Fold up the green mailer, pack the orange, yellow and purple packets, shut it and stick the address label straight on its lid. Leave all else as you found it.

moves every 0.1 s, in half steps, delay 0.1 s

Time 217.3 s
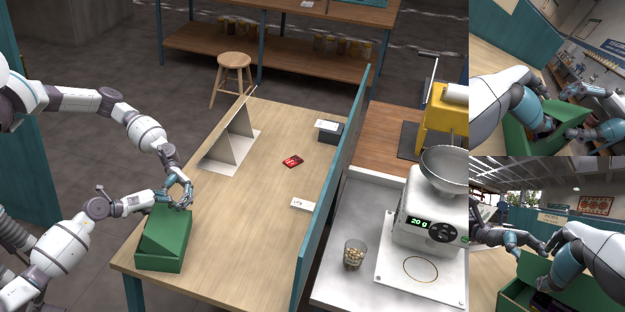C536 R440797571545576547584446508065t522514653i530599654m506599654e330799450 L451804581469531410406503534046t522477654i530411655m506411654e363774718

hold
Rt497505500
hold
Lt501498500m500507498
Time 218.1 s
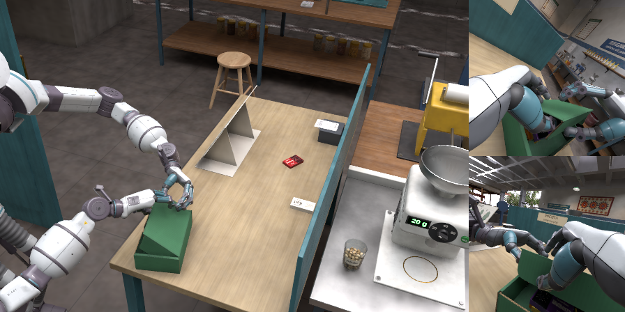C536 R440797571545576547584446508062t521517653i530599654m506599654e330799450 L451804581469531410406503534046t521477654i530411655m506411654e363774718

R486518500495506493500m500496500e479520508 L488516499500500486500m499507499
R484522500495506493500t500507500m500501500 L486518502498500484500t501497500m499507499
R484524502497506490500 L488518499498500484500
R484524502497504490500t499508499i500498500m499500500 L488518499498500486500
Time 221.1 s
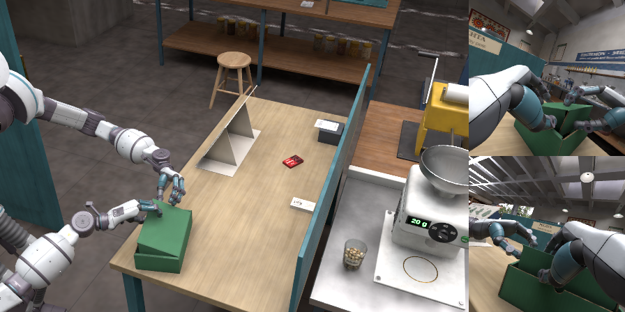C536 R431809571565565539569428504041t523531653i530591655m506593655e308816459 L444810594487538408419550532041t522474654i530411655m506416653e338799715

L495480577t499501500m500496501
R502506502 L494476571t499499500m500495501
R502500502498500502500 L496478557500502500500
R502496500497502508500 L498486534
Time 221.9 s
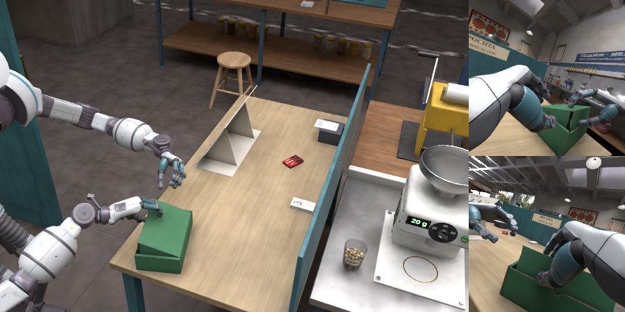C536 R431807571556575534579439505047t522524654i530590655m506593655e315812457 L443805610487538408420550532043t521474654i530411655m506411654e331796721

R500494498488506536500
R498500500486506536500t500501500i500501500m500497499
R498502502486504536500m500496499
R498504502491502527500
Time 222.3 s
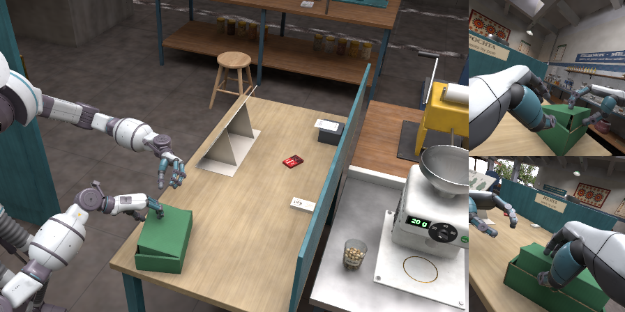C536 R430807570534591524593463506047t522525653i530591655m506593655e333804458 L443805610487538408420550532042t521473654i530411655m506411654e331796721

Rm500495499
hold
Rm500495499
R500504500499500508500
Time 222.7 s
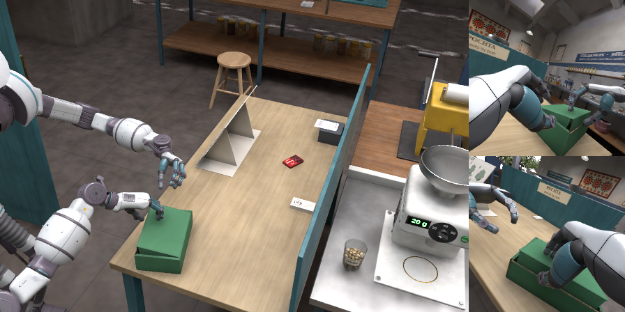C536 R430808570529593522595469506046t522525653i530591655m506592655e336803459 L443805610487538408420550532042t521473654i530411655m506411654e331796721

R500512502496502521500
R502516502495502531500 L502502502
R502518504494502535500 L504502502
R500518502496500533500
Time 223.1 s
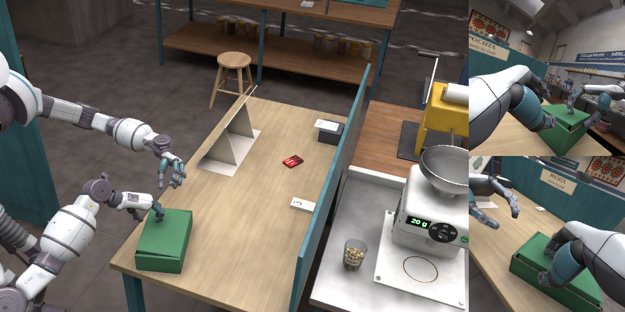C536 R429810570515597520598483506045t522525653i530591655m506589654e340802461 L443805610487538408420550532042t521473654i530411655m506411654e331796721

R500518502497500527500
R500510500498500516500m499500500
R500494500499500508500e516488502
R500478500
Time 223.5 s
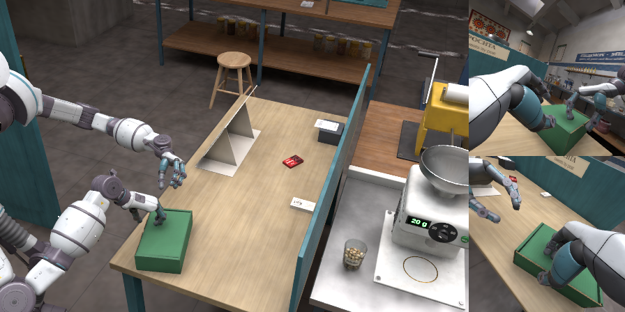C536 R429813571500599517600499507044t522525654i530591655m505588654e347800465 L444805610487538408420550532042t521473654i530411655m506411654e332796721

R502462500m500501501
R502464500m501502501
R500482500
hold
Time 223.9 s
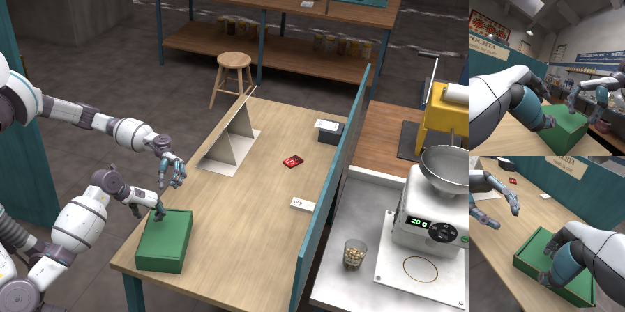C536 R429807570499599517600500507045t522525654i530591655m506590655e350797465 L444805610487538408420550532042t521473654i530411655m506411654e332796721

hold
L512480519504498498500t500497500i500503500m500501501
L524460537509494495500t500494500i500507500m500505501
L537442556513490492500m500505500
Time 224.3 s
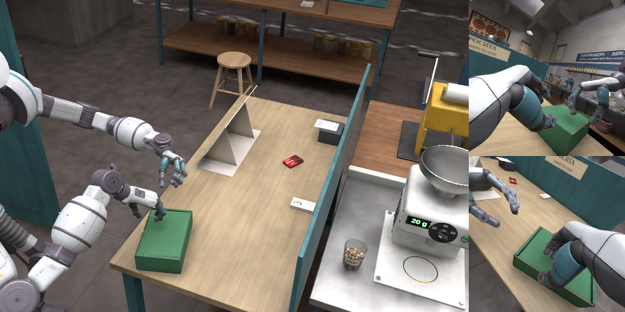C536 R429807570499598517600500507045t522525654i530591655m506590655e350797465 L445803613488540409420550532040t521472654i530412655m506411655e332795722

L539438562515488492500t500495500i500506500m500506500e513432543
L544430565515488492500t500497499i500504499m500502499e513426543
L544430565515488492500t501487497i500509497m500505498e512426539
R500500500 L544434565515488492500t500498500i500501500m500503500
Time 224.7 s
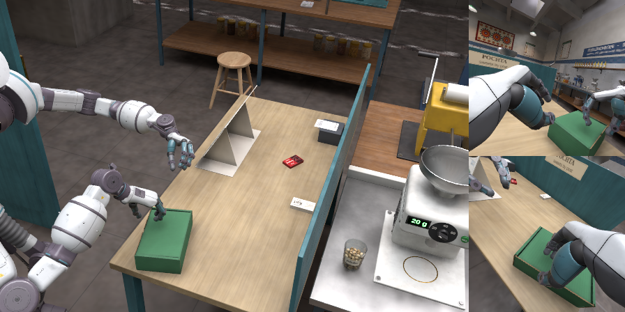C536 R429806570499598517600500507045t522525654i530591655m506590655e350797465 L454790626498549413420551531026t522465653i530420654m506417654e334782730

L544432565517488492500t500496499i500503500m500502500
L544432565517488492500t499505501i500496501m500499501
L544430565515488492500m499500500
L544432565515488492500m500500501
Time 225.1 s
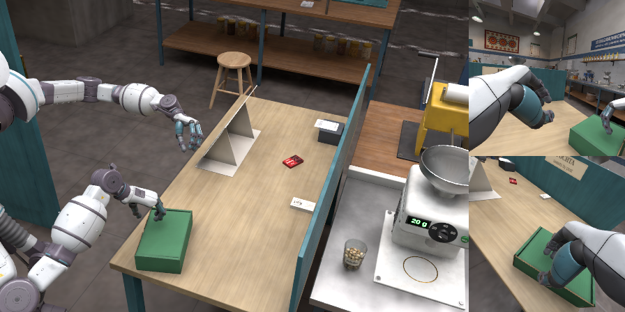C536 R429806570499598517600500507045t522525654i530591655m506590655e350797465 L464776640508559420420552531021t522462652i530422654m506419654e336768736

L544432565515488490500m500501500e510442519
L544432565517488490500
L543434564515488492500
L539440556513490492500
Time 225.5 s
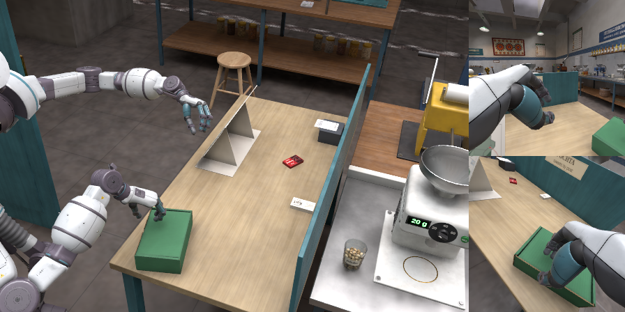C536 R429806570499598517600500507045t522525654i530591655m506590655e350798465 L475761655519568429421554530024t521464653i530420654m506420654e339755740

L531452547511492493500
L519472528507494495500
hold
hold
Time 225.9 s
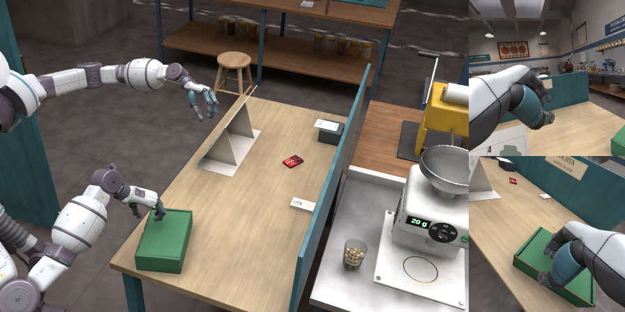C536 R429806571499599517600500507045t522525654i530591655m506590655e350797465 L479754662524571433422554530024t521464653i530420654m506420654e341751741

hold
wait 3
B501502499
B502505499
B502508498
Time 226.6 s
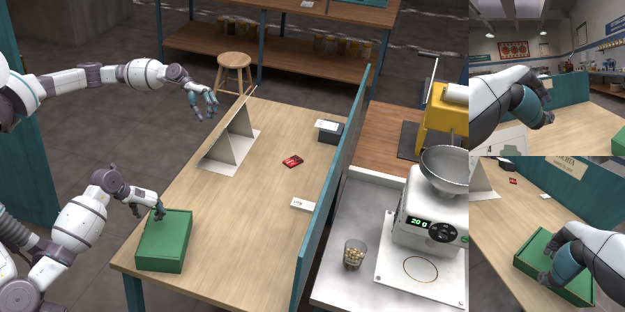C536 R429806570499598517600500507045t522525654i530591655m506590655e350798465 L479754662524571433422555530024t521464653i530420654m506420654e341751741

B503510497
B504513496
B505515496
B505517496
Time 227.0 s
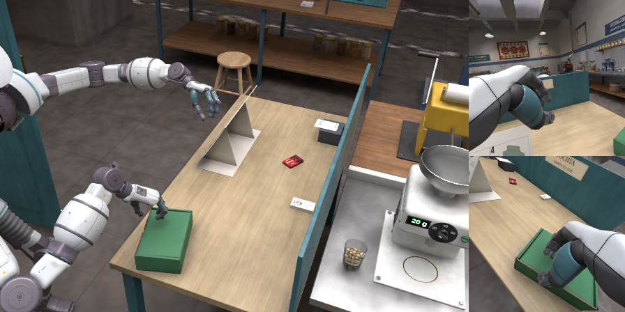C536 R430806573499598517600500506045t522525654i530591655m506590655e351798468 L481754664523571433422555530024t521464653i530420654m506420654e344751744

B506520495
B507522494
L500500502 B507524493
B508526493
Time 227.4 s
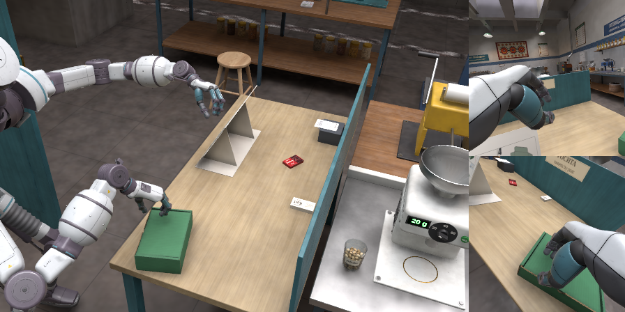C536 R433806578499598517600500504045t522525654i530591655m506590655e353798475 L486754668522571433422555532024t521464653i530420654m506420654e350751751

B509529492
B510531492
B510532491
B510533491
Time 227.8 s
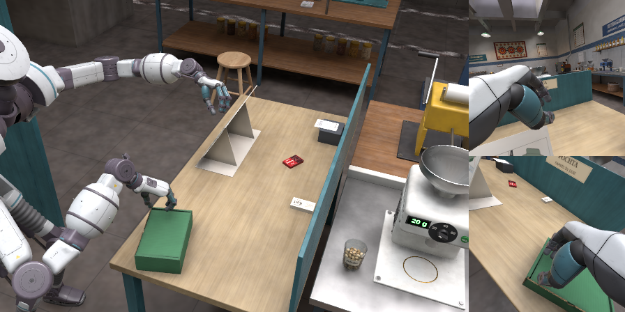C536 R438806586500598517600500502045t522525654i530591655m506590655e355798484 L493754675521571432423555533024t521464653i530420654m506420654e358751760

B511535490
B511537490
B512538490
B512539490
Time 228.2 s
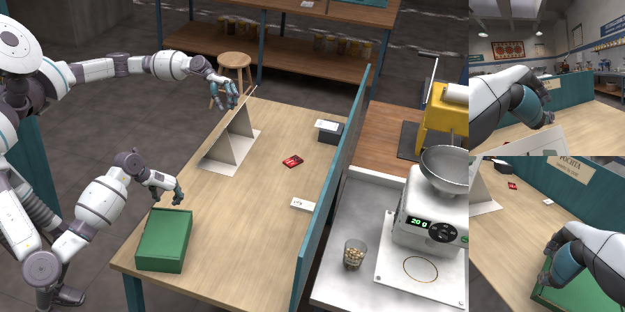C536 R444806595500598517600500499045t522525654i530591655m506590655e359798496 L501754682519571432424555535024t521464653i530420654m506420654e369751771

B513540489
B513541489
B513541489
R500500500 B513541489
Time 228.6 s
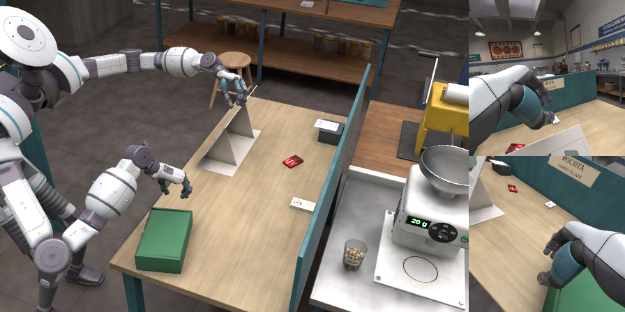C536 R453806607501598517600500496045t522525654i530591655m506590655e364798512 L513754692517571431425555538024t521464653i530420654m506420654e385751787

B513542488
B513543488
B513543489
B513542489
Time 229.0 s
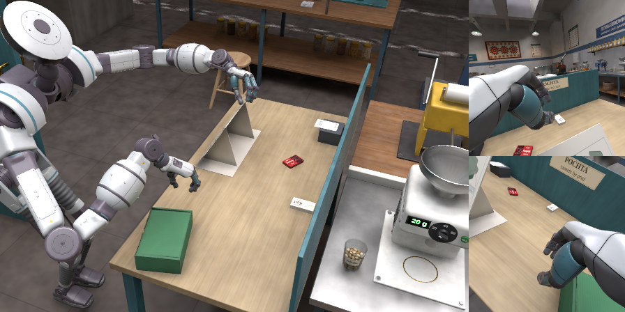C536 R460806616501598517600500493045t522525654i530591655m506590655e368798522 L522754699515571431426555540024t521464653i530420654m506420654e396751796

B513541489
B513541488
B513541489
B513540489
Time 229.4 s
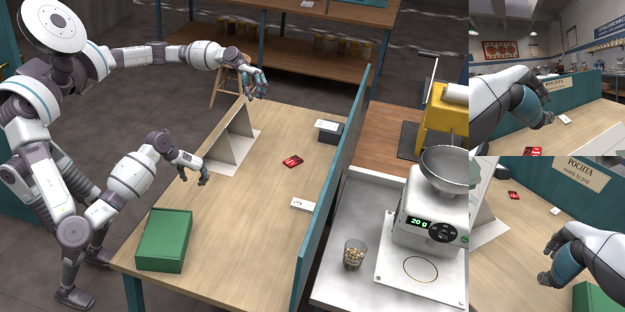C536 R468806626502598517599500490045t522525654i530591655m506590655e373798535 L533754708512571430428555542024t521464653i530420654m506420654e410751809

B512539490
B512538490
B511537490
B511535490
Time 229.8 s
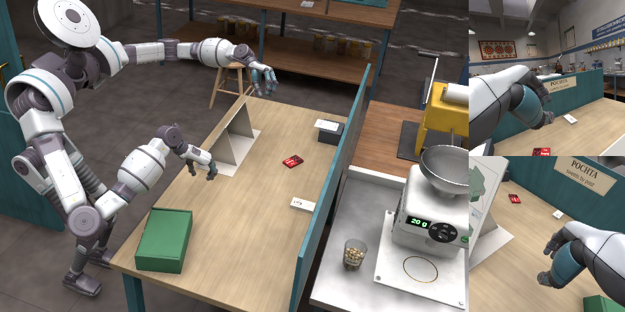C536 R477806637502599517599500486045t522525654i530591655m506590655e380797551 L545754716510571430429555545024t521464653i530420654m506420654e427751822

B511534491
B510532491
B509531492
B509529492
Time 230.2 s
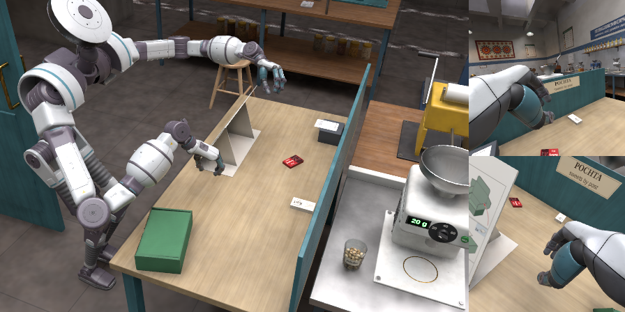C536 R484806644503599517599500484045t522525654i530591655m506590655e384797558 L554754721508571430430555547024t521464653i530420654m506420654e436751829

B509527493
B508524493
B507522494
B506520495
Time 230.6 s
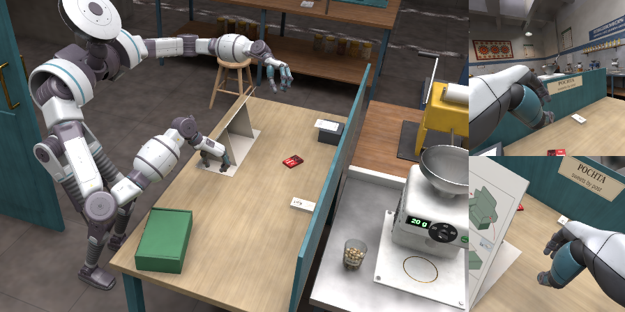C536 R490806650503599517598500482045t522525654i530591655m506590655e388798567 L561754726507571430431555548024t521464653i530420654m506420654e447751836

B505518495
B504515496
B504513496
B503510497
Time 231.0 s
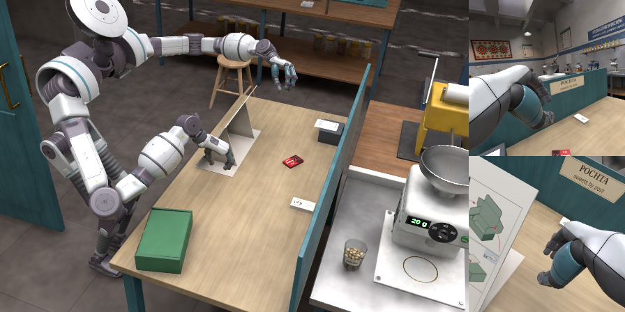C536 R494806654503599517598500481045t522525654i530591655m506590655e391798572 L567754729506571429432555549024t521464653i530420654m506420654e453751841

B503508498
B502505499
hold
hold
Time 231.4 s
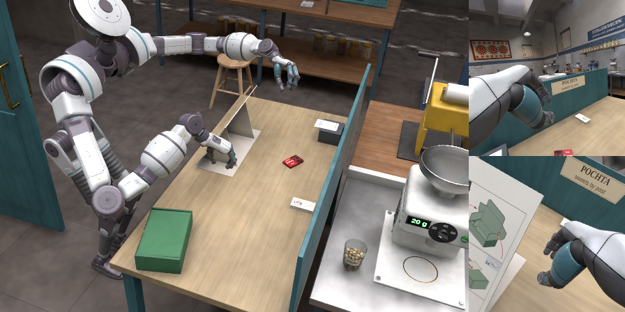C536 R496806656503599517598500480045t522525654i530591655m506590655e393797575 L569754730505571429432555549024t521464653i530420654m506420654e456751843

hold
R487480479 L514518514503496497500
R475458460 L532540532508492493500
R465438445498498501500 L546560544512490491500
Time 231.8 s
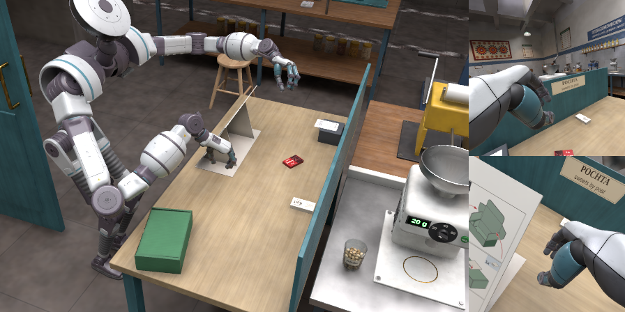C536 R494804653504598517598500480045t522525654i530591655m506590655e390796572 L571757732508572431432555549024t521464653i530420654m506420654e456752843

R458432439 L552564548513488488500
R455428432498498501500 L553570552513488488500
R455428432498498501500e462448444 L554570554514488488500e500516494
R455428432496498501500 L556570555514486488500e501514493
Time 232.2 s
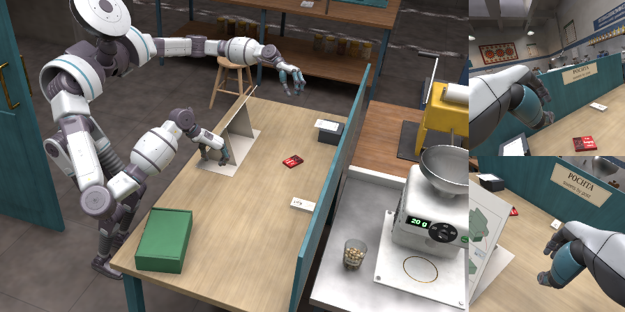C536 R486790640504599516598499481045t522525654i530591655m506590655e383787561 L582771743518576438433556549024t521464653i530420654m506420654e456756842

R457426431 L556570553514486488500e503518490
R457428431498498501500 L556572553514486488500e503526486
R456428434 L556572553514486486500e506528483
R455426432499498503500 L556570553514486486500
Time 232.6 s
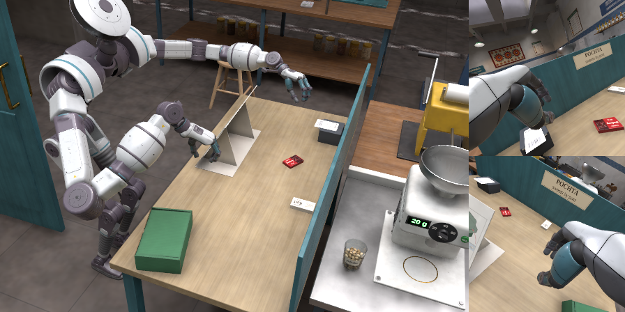C536 R478777628504599514598499483045t522525654i530591655m506591655e376779554 L592784753529579447433557548024t521464653i530420654m506420654e457760840

R455426432499498503500 L554570554514486488500
R458428433498496501500 L555570551514486488500
R458428433 L555568551514486488500
R457428431496498501500 L545560542511488489500
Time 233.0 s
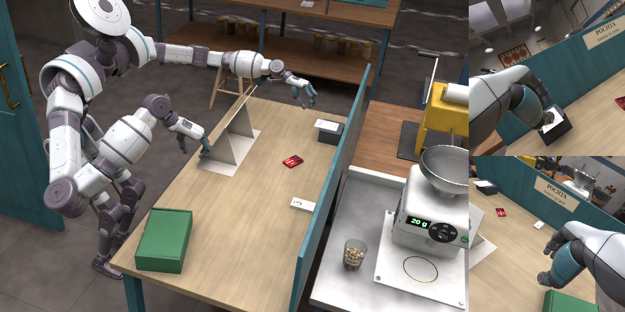C536 R469762614503599513599499484045t522525654i530591655m506591655e366768546 L604798765540581457434558548024t521464653i530420654m506420654e459767834

R455428432 L534544532510492492500
R456428434 L520524518507494495500
R456428434498498501500
R455428432 L501498502
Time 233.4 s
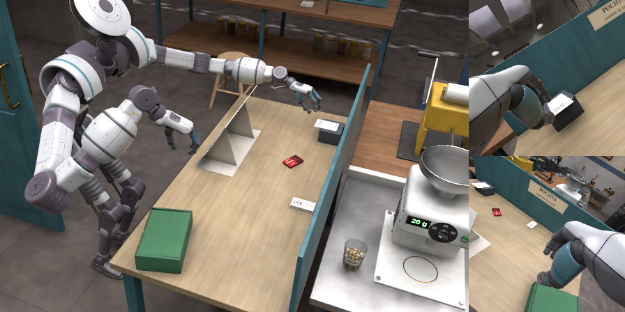C536 R460748600503599511599499485045t522525654i530591655m506591655e354757540 L612808772547581465434559548024t521464653i530420654m506420654e461773829

R454428432498498501500
R455428432498498501500
R459430435498498501500
R462436442499498503500
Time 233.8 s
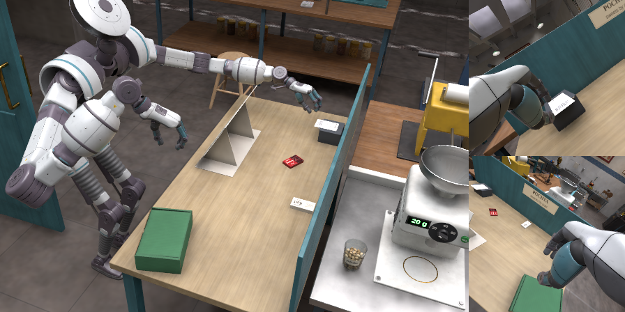C536 R450733586502600510599499487045t522525654i530591655m506591655e343747537 L612808772548581466434559547024t521464653i530420654m506420654e461773829

R468448452499498503500
R482470471
hold
hold
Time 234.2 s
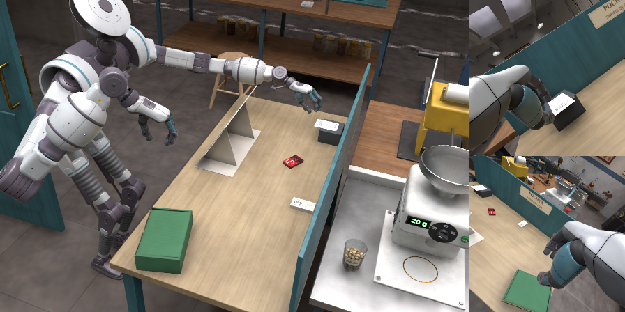C536 R444722576502600509599499488045t522525654i530591655m506591655e337741536 L612808772548581466434559547024t521464653i530420654m506420654e461773829

hold
R500500500
hold
hold
R499500498
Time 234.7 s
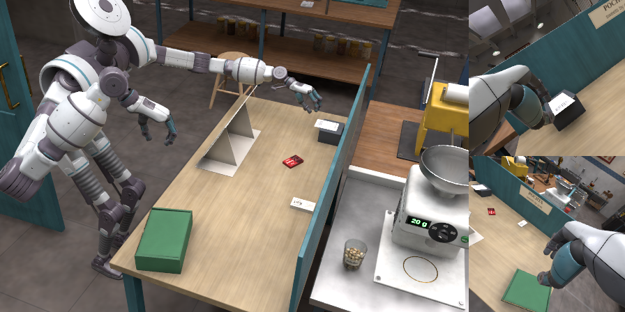C536 R444722576501600509599500488045t522525654i530591655m506591655e337741536 L612808772548581466434559547024t521464653i530420654m506420654e461773829

hold
hold
hold
L499522481494502491500
L498544464490502485500e488572460
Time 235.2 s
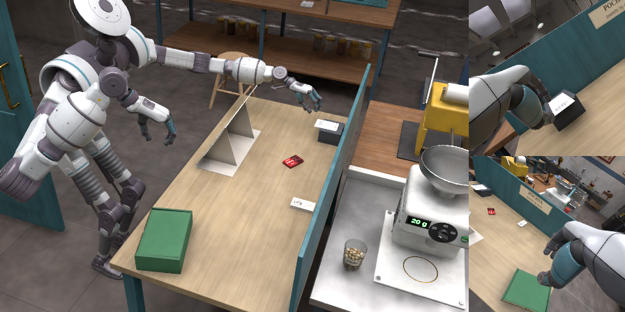C536 R444722576501600509599500488045t522525654i530591655m506591655e337741536 L612808772548581466434559547024t521464653i530420654m506420654e461773829

L506560457486502480500e488598434
L520544464485500478500m500499500
L526534468487500484500
L529516475492498490500t500499500i500501500m500502500
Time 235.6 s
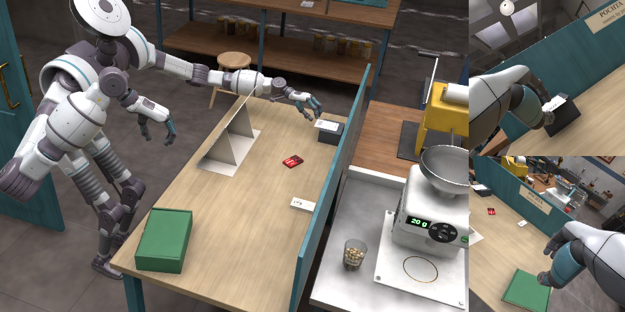C536 R444722576501600509599500488045t522525654i530591655m506591655e337741536 L613817764556571458443570542024t521464653i530419654m506420654e459790817

L524504484t500496500i500504500m500505500
R498500501 L515504490m500505500
L509500494t500496500i500504500m500505500
L503502497t500497500i500504500m500505500
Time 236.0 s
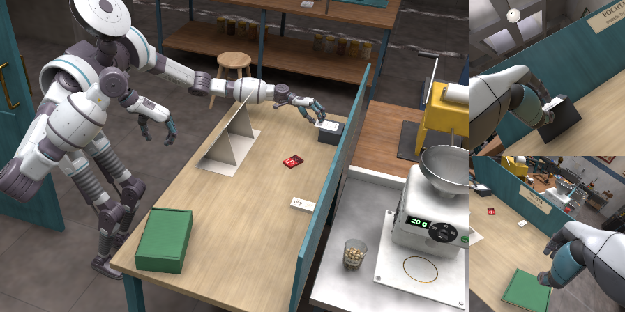C536 R444722576501600509599500488045t522525654i530591655m506591655e338741536 L618819760560567456446574539018t521461653i530423654m506424655e463794807

Lt500497500i500504500m500505500
Lt500497500i500505500m500505500
Lt500496500i500505500m500505500
L500498500t500496500i500505500m500505500
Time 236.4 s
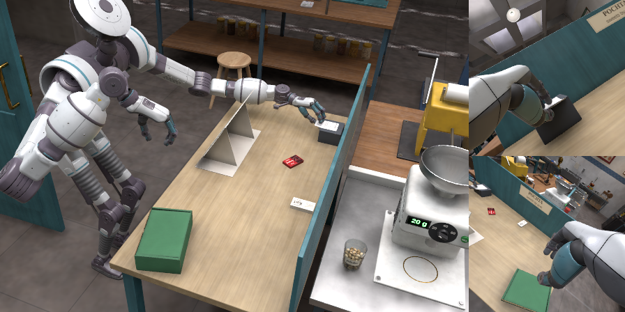C536 R444722576501600509599500488045t522525654i530591655m506591655e337741536 L619819760560567456445574539008t522457653i530428655m506431655e463794807

L500496500t500496500i500505500m500504500
L500496500t500496500m500500499
L500496500t500499500i500502499m500502499
L500496500t500496498i500503498m500503498
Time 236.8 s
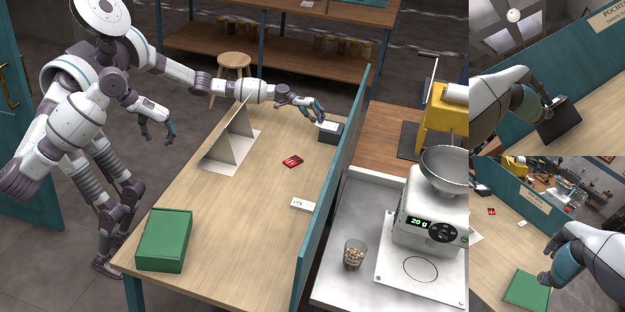C536 R444722576501600509599500488045t522525654i530591655m506591655e337741536 L619818760560567456445574539002t522455653i530432655m506433655e463794807

L500494500m500503499
L500494500t500496499i500504499
L500492500m500502500
L498494501
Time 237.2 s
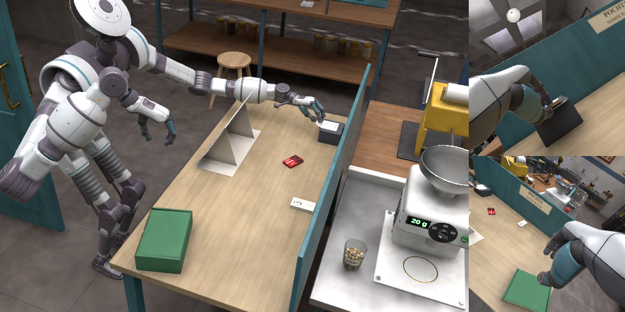C536 R444722576501600509599500488045t522525654i530591655m506591655e337741536 L619817760560567456445574539000t522453652i530433654m506435654e463793808

L498494501
L500494500
L500494500m500502499
L500494500t500497499
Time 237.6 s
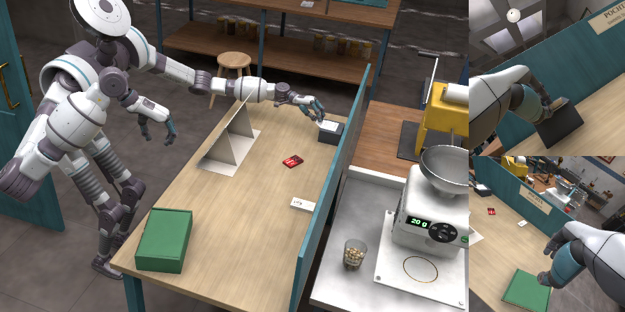C536 R444722576501600509599500488045t522525654i530591655m506591655e337741536 L619816760560567456445574539000t522453653i530434654m506436654e463792808

hold
hold
hold
L498486501
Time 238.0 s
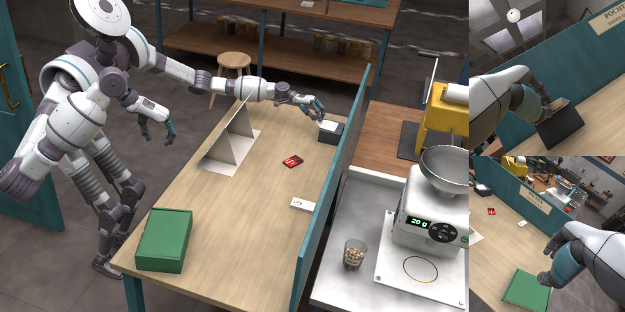C536 R444722576501600509599500488045t522525654i530591655m506591655e337741536 L619815760560567456445574539000t521452653i530434654m505436654e463792809

L496470501
L498448501e501472530
L501434497t500498500i500501500e506462532
L510412492e515452531
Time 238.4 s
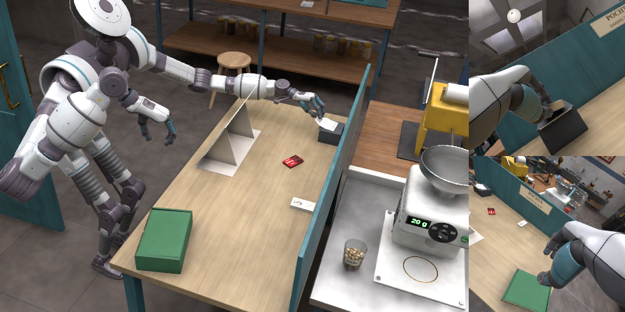C536 R444722576501600509599500488045t522525654i530591655m506591655e337741536 L619808760560567456445574539000t522452653i530434654m505436654e463787814

L514402488e522444528
L517394484e526436526
L516390481e526432522
L512390476e525432520
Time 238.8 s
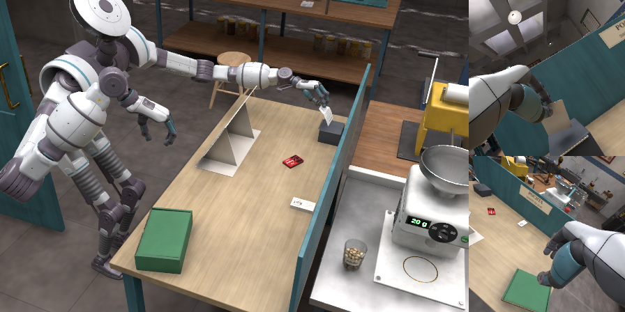C536 R444722576501600509599500488045t522525654i530591655m506591655e337741536 L622787757560567457445574539000t522452653i530434655m505436654e468775819

L509390473e523432519
L503394469e520434518
L496394463e517434517
L488398455e514432518
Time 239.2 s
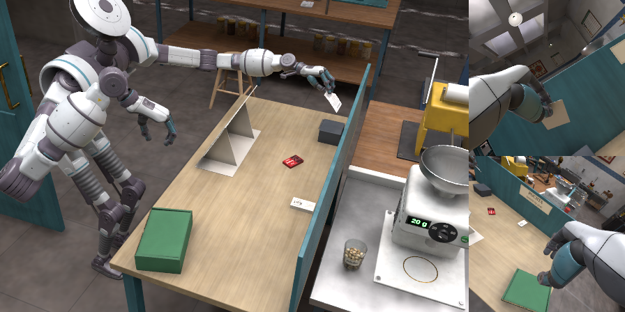C536 R444722576501600509599500488045t522525654i530591655m506591655e337741536 L624765751560567456446574539000t522452653i530434655m505436654e473761823

L480404450e510434520
L467414440
L457426431
L446442425t501497499i500503499
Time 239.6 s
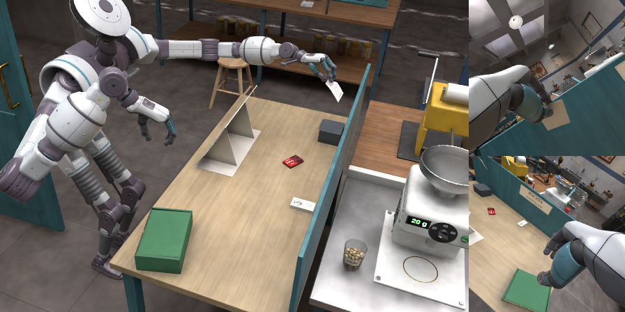C536 R444722576501600509599500488045t522525654i530591655m506591655e338741536 L619746740560567457446574540000t522452653i530434655m505436654e474748827

L438458419t501496499m501502500
L430476416
L425490416
L423502416499500498500m500502499
